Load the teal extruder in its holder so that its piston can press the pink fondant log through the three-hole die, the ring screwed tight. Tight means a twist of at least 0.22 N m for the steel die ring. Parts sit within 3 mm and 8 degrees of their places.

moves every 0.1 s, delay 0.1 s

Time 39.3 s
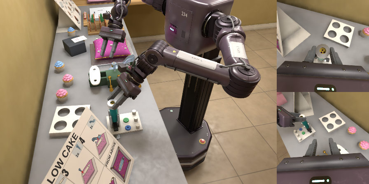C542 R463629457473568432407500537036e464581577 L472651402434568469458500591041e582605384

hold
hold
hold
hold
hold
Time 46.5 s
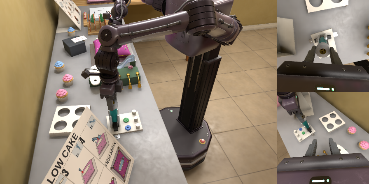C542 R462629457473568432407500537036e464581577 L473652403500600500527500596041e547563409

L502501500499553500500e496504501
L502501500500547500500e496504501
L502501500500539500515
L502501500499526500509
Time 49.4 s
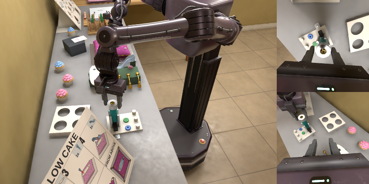C542 R462629457473568432407500537036e464581577 L473653402500600500402500522050e547568406

L501499501500449500500
L502500501500450500500e496504501
L502500500500450500500e497499504
L501499500500450500500e497500503
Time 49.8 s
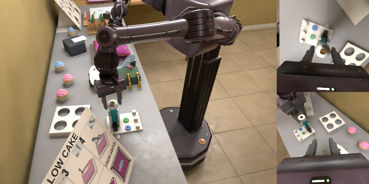C542 R462629457473568432407500537036e464581577 L473653402500600500414500448050e547569406

L502499501500450500500e496501502
L502500501500450500500e497501502
L501499500500451500500e497502502
L501499500500458500500
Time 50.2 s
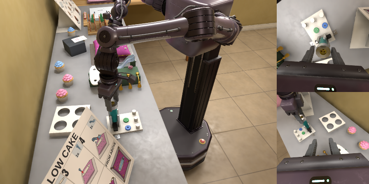C542 R462629457473568432407500537036e464581577 L473653403500600500474500403050e547568406

L502500501500468500482e497503501
L502500500500481500500
L501499500500492500500
L501499501
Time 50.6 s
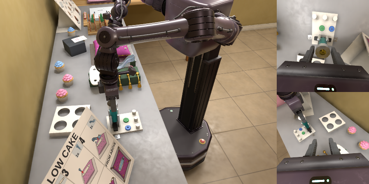C542 R462629457473568432407500537036e464581577 L473653402500600500523500403050e547569406

L501499501500504500500
L502499501500514500500
L502499500500524500500
L502499500500536500500e497493507
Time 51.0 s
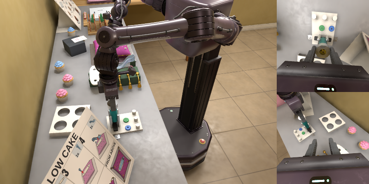C542 R462629457473568432407500537036e464581577 L473653402500600500516500401041e547568406

L501499501500545500500
L501499501500549500500
L502499501500550500500
L502499501500551500500e498499503
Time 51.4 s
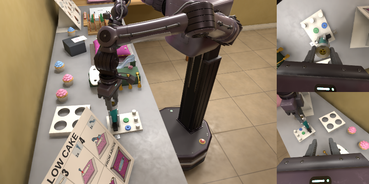C542 R462629457473568432407500537036e464581577 L473653402501600500454500411041e547565408

L502499501500550500500
L502499501500550500500e497503501
L502499501500551500500e496505500
L502500500501550500500
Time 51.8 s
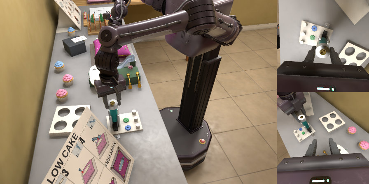C542 R462629457473568432407500537036e464581577 L473653402500600499405500468041e547564409

L502500500501550499500e496502502
L502499501500550499500e495505501
L502499501500550499500
L503499501500550500500e497502502
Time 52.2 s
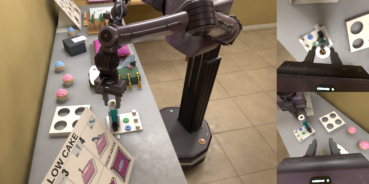C542 R462629457473568432407500537036e464581577 L473653402500600499410500543041e547564408

L503499501500551500500e497504500
L503499500500551499500e495503502
L502500500500550499500e494503503
L502499500500550499500
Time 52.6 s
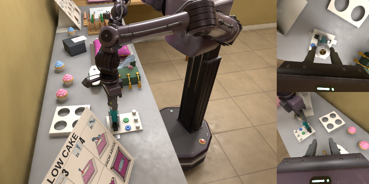C542 R462629457473568432407500537036e464581577 L473653402499600500465500594041e548564408

L503499500500550499500e495501504
L503499500500550499500e496506500
L503499500500550499500
L503499500500551499500e495501504
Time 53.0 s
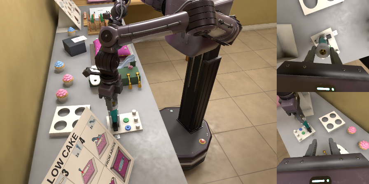C542 R462629457473568432407500537036e464581577 L473653403499600500539500592041e548564408

L502500500500549499500e495505501
L502499500500542500500
L502499500500532500514
L502499500500519500509
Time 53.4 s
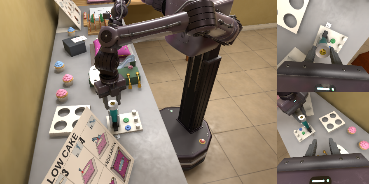C542 R462629457473568432407500537036e464581577 L473653402499600500590500543041e548564408

L502499500500509499500
hold
hold
hold
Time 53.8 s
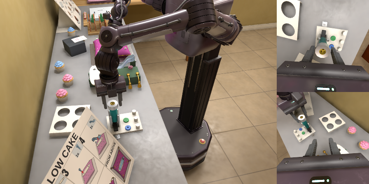C542 R462629457473568432407500537036e464581577 L473653402500600500597500526050e547562409

hold
L501500501
hold
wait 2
L502499500500487501500
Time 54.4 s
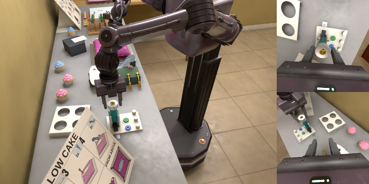C542 R462629457473568432407500537036e464581577 L473653402500600500597500526050e547563410

L502499500500473501500
L502500500500462500500
L501500500500454500500
L501499501500450500500
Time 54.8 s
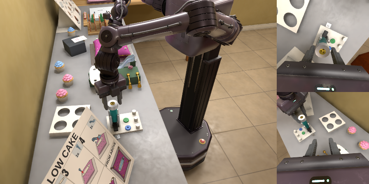C542 R463629457473568432407500537036e464581577 L473653402500600500581500558050e548565408

L501499501500450500500
L502499500500450500500e496506500
L502500500500450500500e497501503
L501499501500450500500e496501503
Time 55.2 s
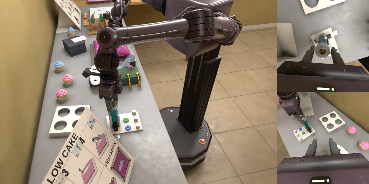C542 R462629457473568432407500537036e464581577 L473653402500600500518500598050e547569406

L501499500500450500500e496501503
L502499500500450500500
L502500500499450500500e497502502
L501500500499450500500e496500504
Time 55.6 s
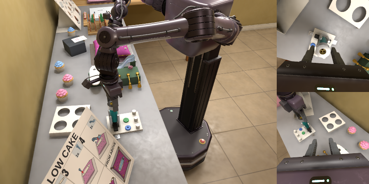C542 R462629457473568432407500537036e464581577 L473653402500600500445500584050e547569405

L501499501500450500500e496501503
L502499501500449500500e497501502
L502499501500449500500e497502502
L501500500500450500500e497501503
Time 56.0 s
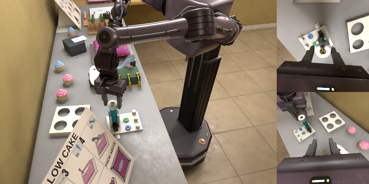C542 R462629457473568432407500537036e464581577 L473653402500600500402500522050e547568406

L501500500500450500500
L502499501500450500500e497502501
L502500500500450500500e498500502
L501499500500450500500e497500503
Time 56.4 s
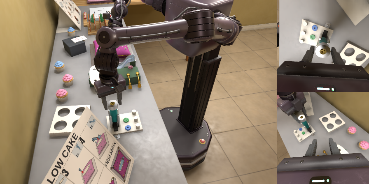C542 R462629457473568432407500537036e464581577 L473654402501600500415501448050e547569406

L501499501500449500500e497501503
L502499501500449500500e497502502
L502499500500451500500e497501502
L502499500500459500500
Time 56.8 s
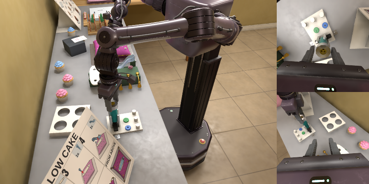C542 R462629457473568432407500537036e464581577 L473653403500600500475500403050e547569406

L501500501500468500482
L501500500500480500500e496502502
L502500500500492500500
L502499501500500500500
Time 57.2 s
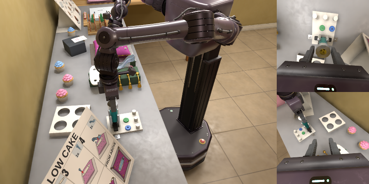C542 R462629457473568432407500537036e464581577 L473653402500600500524500403050e547569406

L502499501500504500500
L501499501500513500500
L501499501500524500500
L502499501500536500500e497492508
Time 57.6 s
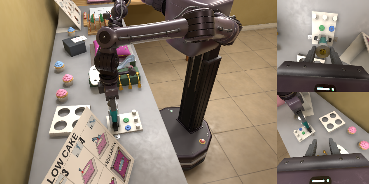C542 R462629457473568432407500537036e464581577 L473653402500600500517500401041e547568406

L502499501500546500500
L502499501500550500500
L502500501500550500500e497498505
L502500501500550500500
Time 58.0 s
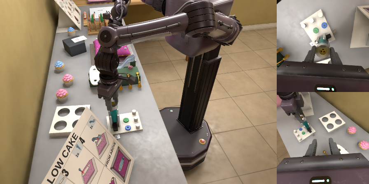C542 R462629457473568432407500537036e464581577 L473653402500600500454500411041e547564408

L502499501500550500500e496502502
L502500501500550500500e496504500
L502500500500550499500e495503502
L502500500500550499500e495503502
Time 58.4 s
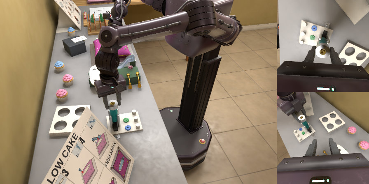C542 R462629457473568432407500537036e464581577 L473653402500600500405500468041e548564409

L502500500500550499500e496504501
L502500500500551500500
L502499500500551500500e497502502
L502500501500550499500e496505501
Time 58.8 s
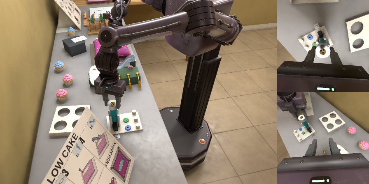C542 R462629457473568432407500537036e464581577 L473654402500600500410500543041e547564409

L502500500500550499500
L503500500500550499500e496503502
L503500501500550500500e496506500
L503500500500550499500e496502503
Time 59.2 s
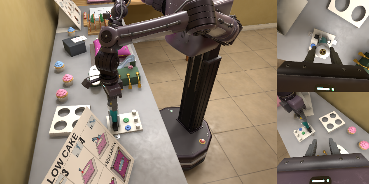C542 R462629457473568432407500537036e464581577 L473654402499600500465500594041e548564408

L502500500500551499500e495502503
L502500500500550499500e495505501
L502500500500550499500
L503499500500550500500e496501503
